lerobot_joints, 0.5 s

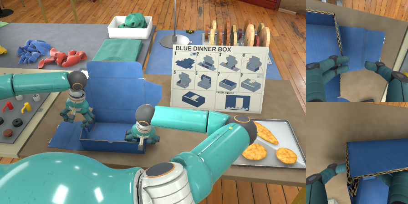R joints 74 59 -66 124 59 -74 -9, 444 -113 20, 29 18 -94, -4 98 17, 35, tips 0 -28 129, 12 26 130, -12 23 130. L joints 98 51 -80 100 85 -95 -21, 482 162 76, 1 25 -97, 1 97 25, 32, tips 0 25 129, 12 -24 130, -12 -25 131. Torso joints 449. Base. Camera -206 -256 805, 75 10 -65, 9 -99 -5
{"right_j1.pos": 74.0, "right_j2.pos": 58.9, "right_j3.pos": -66.2, "right_j4.pos": 123.6, "right_j5.pos": 58.9, "right_j6.pos": -74.4, "right_j7.pos": -8.6, "right_grip.pos": 28, "right_thumb_x.pos": 0.0, "right_thumb_y.pos": -27.6, "right_thumb_z.pos": 128.8, "right_index_x.pos": 11.5, "right_index_y.pos": 25.7, "right_index_z.pos": 130.3, "right_middle_x.pos": -11.5, "right_middle_y.pos": 22.6, "right_middle_z.pos": 129.7, "left_j1.pos": 98.2, "left_j2.pos": 50.6, "left_j3.pos": -79.7, "left_j4.pos": 99.7, "left_j5.pos": 85.0, "left_j6.pos": -95.1, "left_j7.pos": -20.7, "left_grip.pos": 26, "left_thumb_x.pos": 0.0, "left_thumb_y.pos": 24.9, "left_thumb_z.pos": 129.4, "left_index_x.pos": 11.5, "left_index_y.pos": -23.9, "left_index_z.pos": 130.3, "left_middle_x.pos": -11.5, "left_middle_y.pos": -24.9, "left_middle_z.pos": 130.8, "t1.pos": 449.5, "forward.pos": 0.0, "left.pos": 0.0, "turn_left.pos": 0.0}

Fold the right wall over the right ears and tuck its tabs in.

{"right_j1.pos": 73.9, "right_j2.pos": 59.0, "right_j3.pos": -66.3, "right_j4.pos": 124.0, "right_j5.pos": 58.1, "right_j6.pos": -74.5, "right_j7.pos": -8.3, "right_grip.pos": 12, "right_thumb_x.pos": 0.0, "right_thumb_y.pos": -21.0, "right_thumb_z.pos": 126.9, "right_index_x.pos": 11.5, "right_index_y.pos": 14.8, "right_index_z.pos": 128.3, "right_middle_x.pos": -11.5, "right_middle_y.pos": 16.4, "right_middle_z.pos": 128.5, "left_j1.pos": 98.2, "left_j2.pos": 50.7, "left_j3.pos": -79.6, "left_j4.pos": 99.8, "left_j5.pos": 85.0, "left_j6.pos": -95.2, "left_j7.pos": -20.6, "left_grip.pos": 28, "left_thumb_x.pos": 0.0, "left_thumb_y.pos": 24.2, "left_thumb_z.pos": 129.7, "left_index_x.pos": 11.5, "left_index_y.pos": -26.9, "left_index_z.pos": 132.2, "left_middle_x.pos": -11.5, "left_middle_y.pos": -25.9, "left_middle_z.pos": 131.8, "t1.pos": 449.1, "forward.pos": 0.0, "left.pos": -0.1, "turn_left.pos": 0.0}
